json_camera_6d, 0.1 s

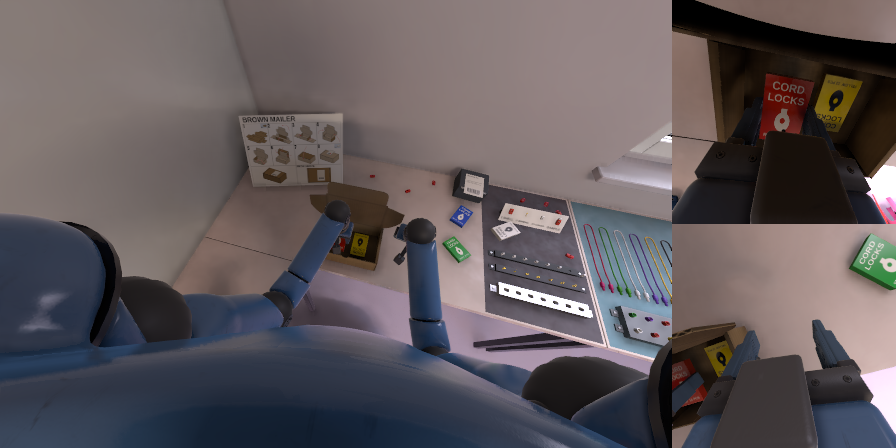R 260 53 831, 17 14 98, 91 36 -21, 77. L 12 53 893, 3 39 92, 97 22 -13, 57. Base. Camera 851, 0 -51 -86
{"right": {"position": [0.260, 0.053, 0.831], "rotation": [0.385, -0.921, 0.066, 0.907, 0.364, -0.210], "gripper": 0.077}, "left": {"position": [0.012, 0.053, 0.893], "rotation": [0.252, -0.895, 0.369, 0.967, 0.220, -0.128], "gripper": 0.057}, "base": [0.000, 0.000, 0.000]}

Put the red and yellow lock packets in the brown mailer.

{"right": {"position": [0.320, 0.043, 0.843], "rotation": [0.429, -0.903, 0.039, 0.878, 0.407, -0.251], "gripper": 0.079}, "left": {"position": [0.011, 0.065, 0.916], "rotation": [0.254, -0.895, 0.366, 0.966, 0.219, -0.135], "gripper": 0.056}, "base": [0.000, 0.000, 0.000]}
